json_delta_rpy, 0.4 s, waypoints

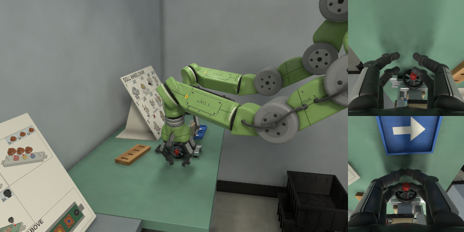R 562 -204 831, -2 27 -96, -100 -6 0, 0, tips 19 -9 146, 18 4 146, -18 14 147, -18 -16 147. L 528 4 831, 1 -28 -96, 100 6 0, 27, tips 18 22 147, 18 -21 147, -18 -22 146, -18 22 147. Base. Camera 254 813 1245, 32 -90 -29, -94 -34 -1

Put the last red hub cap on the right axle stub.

{"right": {"position": {"x": -1.5, "y": 14.6, "z": -0.6}, "rotation": {"roll": -0.2, "pitch": 0.0, "yaw": 0.1}, "thumb": {"thumb_x": 0.0, "thumb_y": 2.8, "thumb_z": -1.0}, "index": {"index_x": 0.0, "index_y": -4.1, "index_z": -1.9}, "middle": {"middle_x": 0.0, "middle_y": -6.1, "middle_z": -1.9}, "ring": {"ring_x": 0.0, "ring_y": 6.6, "ring_z": -2.0}}, "left": {"position": {"x": 0.0, "y": 0.1, "z": 0.0}, "grip": 0.22, "thumb": {"thumb_x": 0.0, "thumb_y": 0.0, "thumb_z": -0.3}, "index": {"index_x": 0.0, "index_y": 0.1, "index_z": -0.4}, "middle": {"middle_x": 0.0, "middle_y": 0.2, "middle_z": 0.1}, "ring": {"ring_x": 0.0, "ring_y": -0.3, "ring_z": 0.0}}, "base": {"forward": -0.1, "left": 0.1, "turn_left": 0.0}}
